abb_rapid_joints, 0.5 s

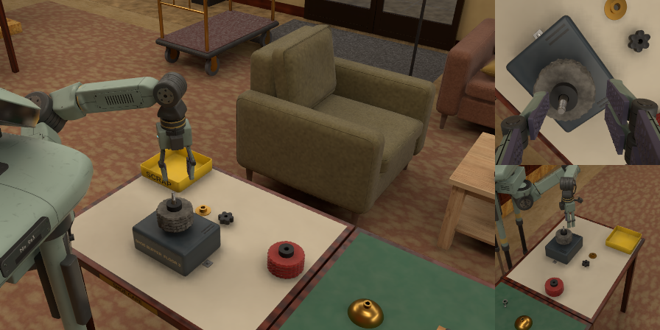R joints -36 114 64 112 58 102 -118, 566 -183 244, 1 0 -100, 54 -84 1, 56. Torso joints 616. Base. Camera -506 -698 1047, 80 24 -55, 29 -96 1
MoveAbsJ [-35.6,114.1,64.4,112.1,58.2,102.2,-118.4], vmax, fine, tool0;
g_MoveTo 55.9;
Set_torso [615.8];
Set_base [0.0,0.0,0.0];

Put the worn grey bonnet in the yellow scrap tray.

MoveAbsJ [-37.4,111.9,66.4,121.8,59.2,96.8,-123.8], vmax, fine, tool0;
Set_torso [614.9];
Set_base [-0.2,0.0,0.0];
